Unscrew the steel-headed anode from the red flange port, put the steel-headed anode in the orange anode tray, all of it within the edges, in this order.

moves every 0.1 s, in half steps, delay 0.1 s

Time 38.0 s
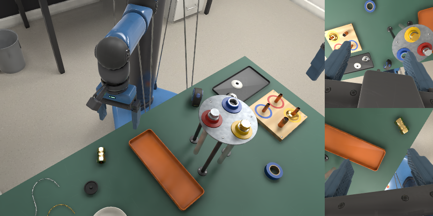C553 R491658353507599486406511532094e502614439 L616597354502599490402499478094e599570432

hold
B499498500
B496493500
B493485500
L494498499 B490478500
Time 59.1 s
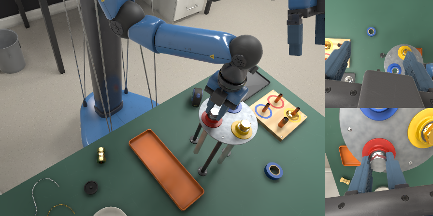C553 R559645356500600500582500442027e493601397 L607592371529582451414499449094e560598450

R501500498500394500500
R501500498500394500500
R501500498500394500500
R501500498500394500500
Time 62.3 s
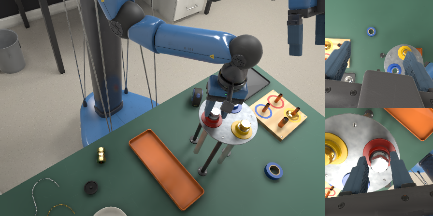C553 R559645355500600500402500519039e493601397 L607592371529582451414499449094e560598450

R500498500500606500500
R499498502500606500500
R499498502500606500500
R500500500500606500500
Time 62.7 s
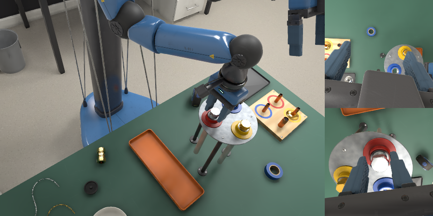C553 R559645355500600500445500584039e493601397 L607593371529582451414499449094e560598450

R500500500500606500500
R500500500500606500500
R500500500500606500500
R500498500500606500500
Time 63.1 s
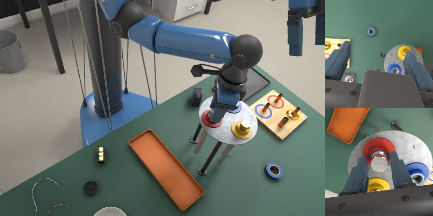C553 R559645355500600500523500597039e493601397 L607593371529582451414499449094e560598450

R499498502500606500500
R499500502500606500500
R500500500500606500500
R500500500501606498500
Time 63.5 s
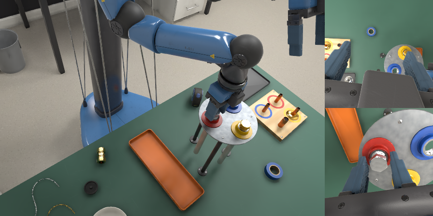C553 R559645355499600500586501551039e493601397 L607593371529582451414499449094e560598450

R498500499501606498500
R498500499500606500500
R500498500500606500500
R499498502500604500500
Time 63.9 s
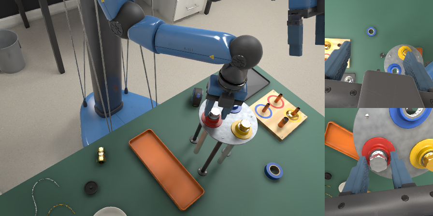C553 R559645355500600500596500473039e493601397 L607593371529582451414499449094e560598450

R499500502500606500500
R500500500500606500500
R500500500500606500500
R500498500500598500500
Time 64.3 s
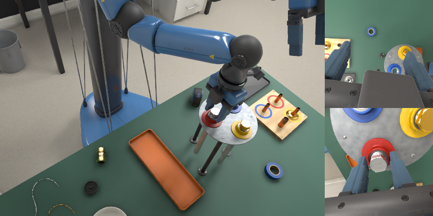C553 R559645355500600500548500412039e493601397 L607593371529582451414499449094e560598450

R500498500500560500500
R500498500500522500500
hold
R499500502500500500461
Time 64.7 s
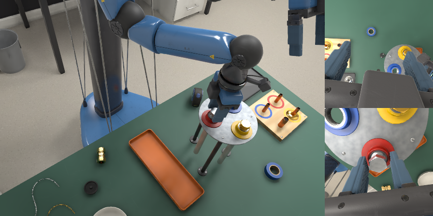C553 R559645355500600500512500401039e493601397 L607593371529582451414499449094e560598450

hold
hold
hold
hold
hold
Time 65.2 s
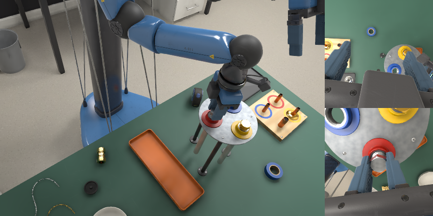C553 R559645356500600500512500401027e493601397 L607592371529582451414499449094e560598450

hold
hold
R501500498498454499500
R501500498498410499500
R501500498498396499500
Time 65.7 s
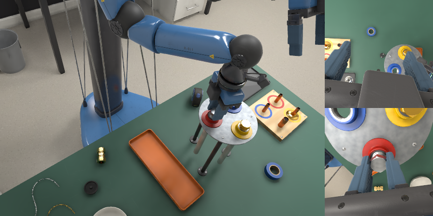C553 R559645356500600500535500406027e493601397 L607592371529582451414499449094e560598450

R501500498500394500500
R501500498500394500500
R501500498498394499500
R501500498500394500500
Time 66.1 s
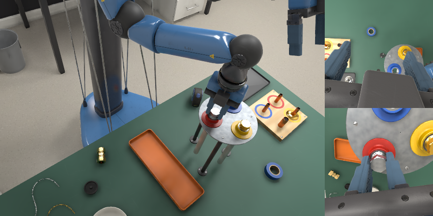C553 R559645356500600500592500460027e493601397 L607592371529582451414499449094e560598450

R501500498500394500500
R501500498500394500500
R501500498500394500500
R501500498500394500500
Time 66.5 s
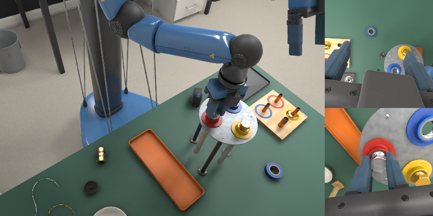C553 R559644356500600500593500538027e493601397 L607592371529582451414499449094e560598450

R501500498500394500500
R501500498500394500500
R501500498500394500500
R501500498500394500500
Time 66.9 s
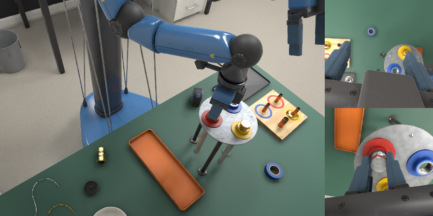C553 R559644356500600500537500593027e493601397 L607592371529582451414499449094e560598450

R501500498500394500500
R501500498500394500500
R501500498500394500500
R501500498500394500500
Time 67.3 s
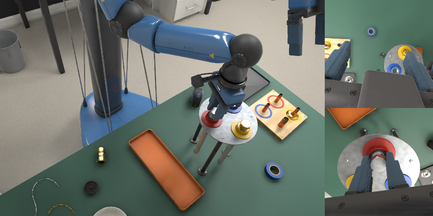C553 R559644356500600500458500591027e493601397 L607592371529582451414499449094e560598450

R501500498500394500500
R501500498500394500500
R501500498500394500500
R501500498500394500500
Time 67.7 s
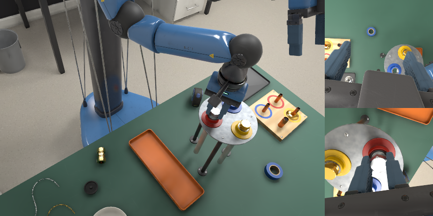C553 R559644356500600500406500533027e493601397 L607592371529582451414499449094e560598450

R501500498500394500500
R501500498500394500500
R501500498500402500512
R501500498500438500500
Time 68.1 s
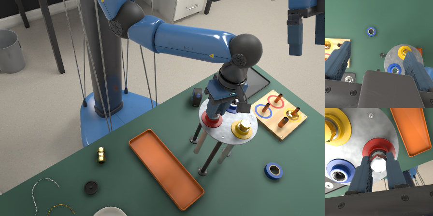C553 R559644356500600500411500455027e493601397 L607592371529582451414499449094e560598450

hold
hold
R500500500500500500500
hold
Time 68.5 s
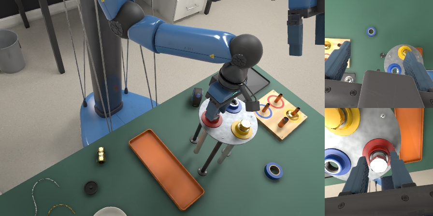C553 R559644355500600500420500440039e493601397 L607593371529582451414499449094e560598450

R499498502500508500500
R499498502500546500500
R500500500500584500500
R500500500500602500500
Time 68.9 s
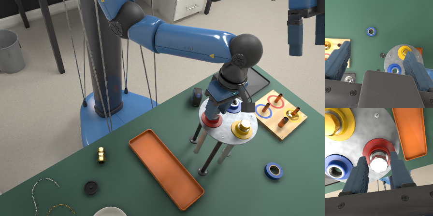C553 R559644355500600500408500460039e493601397 L607592371529582451414499449094e560598450

R500500500500606500500
R500500500500606500500
R500500500500606500500
R499498502500606500500
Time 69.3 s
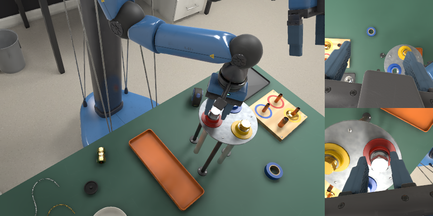C553 R559644355500600500407500538039e493601397 L607593371529582451414499449094e560598450

R499498502500606500500
R500500500500606500500
R500500500500606500500
R500498500500606500500
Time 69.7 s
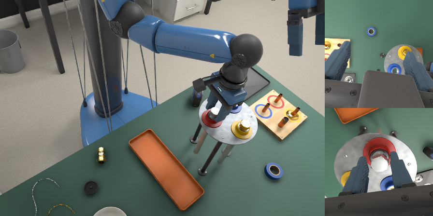C553 R559644355500600500463500593039e493601397 L607592371529582451414499449094e560598450

R500500500500606500500
R500500500500606500500
R499500502501606498500
R499498502501604498500
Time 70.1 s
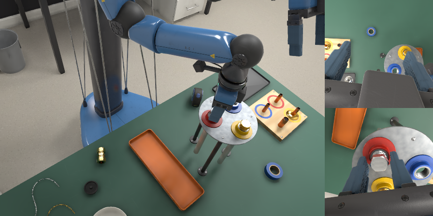C553 R560644355500600500542500591039e493601397 L607593371529582451414499449094e560598450

R498498499500604500500
R500498500500606500500
R500500500500606500500
R500500500500606500500
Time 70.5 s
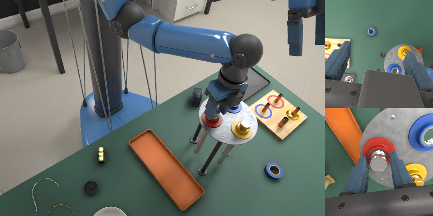C553 R559644355500600500594500533039e493601397 L607592371529582451414499449094e560598450

R500500500500606500500
R499500502500606500500
R499500502500606500500
R500498500500606500500
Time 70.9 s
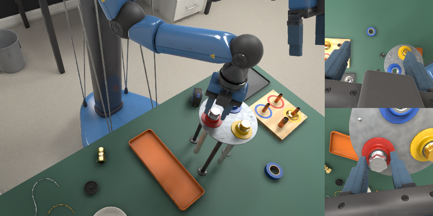C553 R559644355500600500589500455039e493601397 L607593371529582451414499449094e560598450

R500498500500606500500
R500500500498606499500
R500500500498598499500
R499500502500560500500
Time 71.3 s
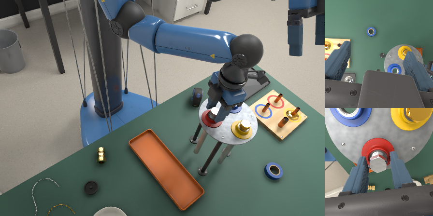C553 R559644355500600500530500404039e493601397 L607593371529582451414499449094e560598450

R499498502500522500500
hold
R500500500500500500461
hold
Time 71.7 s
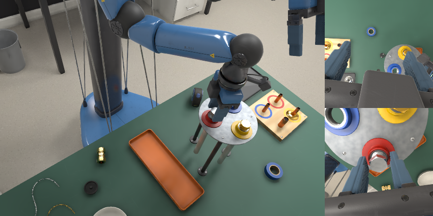C553 R559644355500600500512500401039e493601397 L607593371529582451414499449094e560598450

hold
hold
hold
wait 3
R499498497500454500500
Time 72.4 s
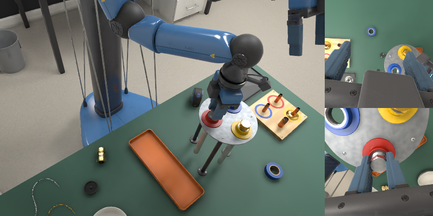C553 R559644356500600500512500401027e493601397 L607592371529582451414499449094e560598450

R499498497500410500500
R499498497500394500500
R499498497500394500500
R499498497500394500500
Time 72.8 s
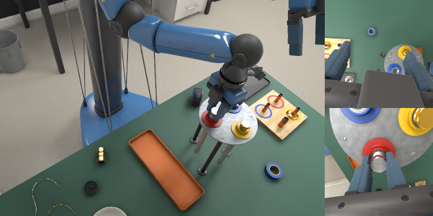C553 R559644356500600500560500420027e493601397 L607592371529582451414499449094e560598450

R499498497500392500500
R501498498500392500500
R501498498500392500500
R501498498500392500500
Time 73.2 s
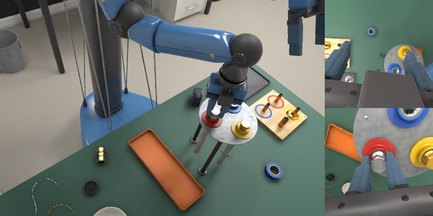C553 R559644356500600500599500488027e493601397 L607592371529582451414499449094e560598450

R501498498500394500500
R501498498500394500500
R501498498500392500500
R501498498500392500500
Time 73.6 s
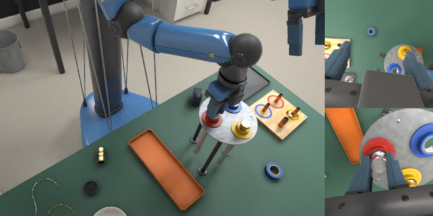C553 R559644356500600500578500563027e493601397 L607592371529582451414499449094e560598450

R501498498500392500500
R501498498500392500500
R501498498499392502500
R501498498499394502500
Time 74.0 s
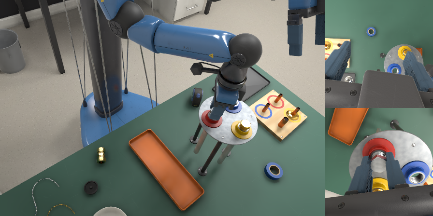C553 R559644356500600500508500600027e493601397 L607592371529582451414499449094e560598450

R501498498500394500500
R501498498500392500500
R501498498500392500500
R501498498500394500500
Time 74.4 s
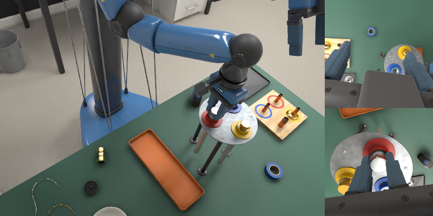C553 R559644355500600500433500574027e493601397 L607592371529582451414499449094e560598450

R501498498500394500500
R501498498500394500500
R500498500500394500500
R500498500500394500500
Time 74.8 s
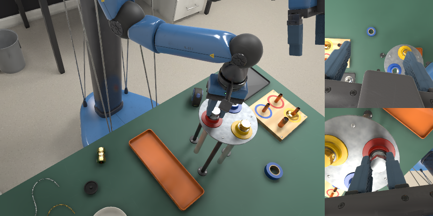C553 R559644355500600500400500504027e493601397 L607592371529582451414499449094e560598450

R500498500500400500512
R500498500500438500500
R500498500500478500500
hold
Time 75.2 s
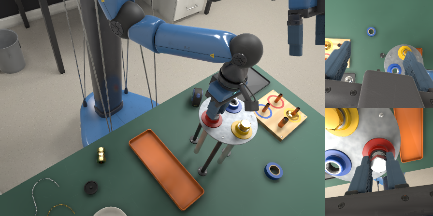C553 R559644355500600500419500441027e493601397 L607593371529582451414499449094e560598450

hold
hold
R500500500500508500500
R500500500500546500500
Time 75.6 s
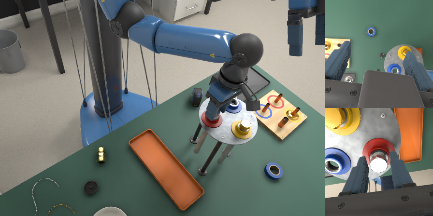C553 R559644355500600500420500440039e493601397 L607593371529582451414499449094e560598450

R500500500500584500500
R499500502500602500500
R499500502500606500500
R500500500500606500500
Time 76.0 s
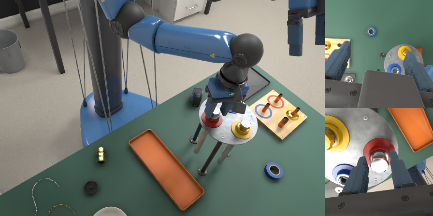C553 R559644355500600500401500489039e493601397 L607593371529582451414499449094e560598450

R500500500500606500500
R500498500500606500500
R499498502500606500500
R500500500500606500500
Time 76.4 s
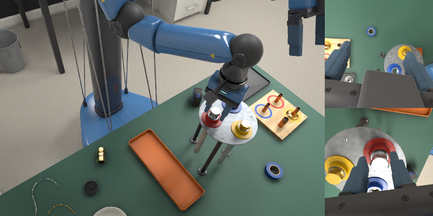C553 R559644355500600500423500564039e493601397 L607593371529582451414499449094e560598450

R500500500500606500500
R500498500500606500500
R499498502500606500500
R499500502500606500500
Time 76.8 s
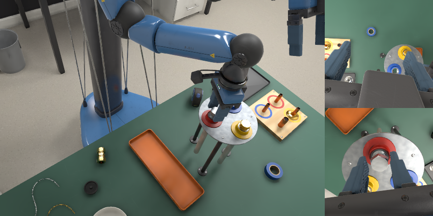C553 R559644355500600500493500600039e493601397 L607593371529582451414499449094e560598450

R500500500500606500500
R500500500500606500500
R498500499500606500500
R498500499500606500500
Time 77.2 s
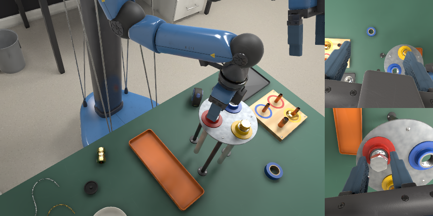C553 R560644355500600500567500574039e493601397 L607593371529582451414499449094e560598450

R500498500500606500500
R500498500500606500500
R499500502498606499500
R499500502498606499500
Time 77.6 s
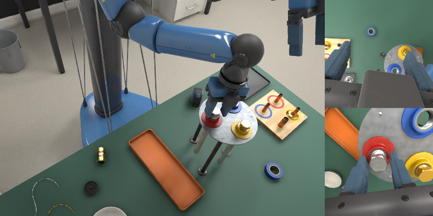C553 R559644355499600500600501503039e493601397 L607593371529582451414499449094e560598450

R500500500501606498500
R500498500501606498500
R500498500500606500500
R500500500500606500500
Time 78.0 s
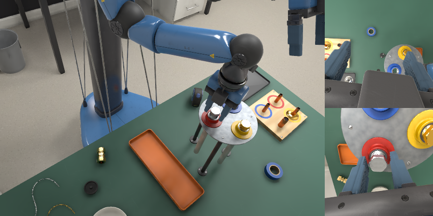C553 R559644355500600500571500430039e493601397 L607592371529582451414499449094e560598450

R500500500500598500500
R499500502500560500500
R499498502500522500500
hold
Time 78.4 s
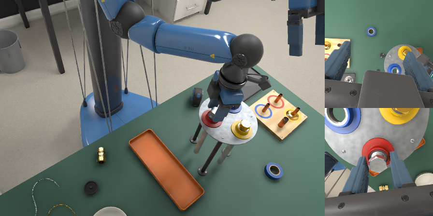C553 R559644355500600500514500401039e493601397 L607593371529582451414499449094e560598450

R500500500500500500461
hold
hold
hold
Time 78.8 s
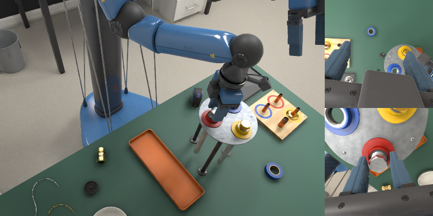C553 R559644355500600500512500401031e493601397 L607593371529582451414499449094e560598450

hold
hold
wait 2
R501498498498454499500
R501498498498410499500
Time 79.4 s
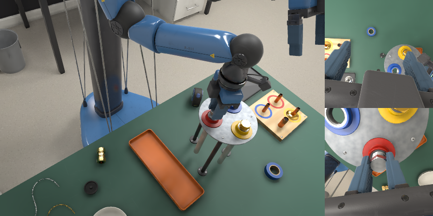C553 R559644356500600500516500401027e493601397 L607592371529582451414499449094e560598450

R501498498500396500500
R501498498500394500500
R501498498500392500500
R501498498500392500500
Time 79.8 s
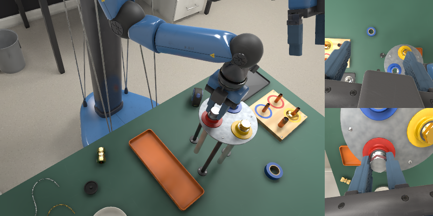C553 R559644356500600500581500442027e493601397 L607592371529582451414499449094e560598450

R501498498500392500500
R501498498500394500500
R501498498500394500500
R501498498500392500500
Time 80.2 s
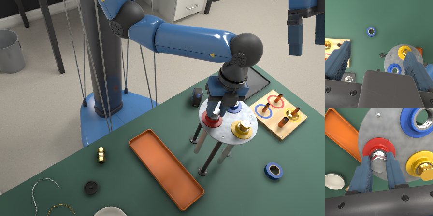C553 R559644356500600500598500518027e493601397 L607592371529582451414499449094e560598450

R501498498500392500500
R501498498500394500500
R501498498500394500500
R501498498500392500500
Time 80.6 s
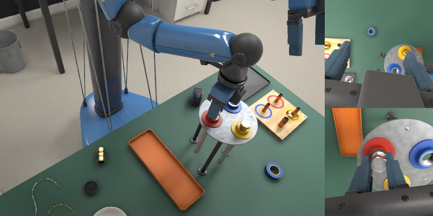C553 R559644356500600500555500584027e493601397 L607592371529582451414499449094e560598450

R501498498500392500500
R501496498500394500500
R501496498500394500500
R501496498500394500500
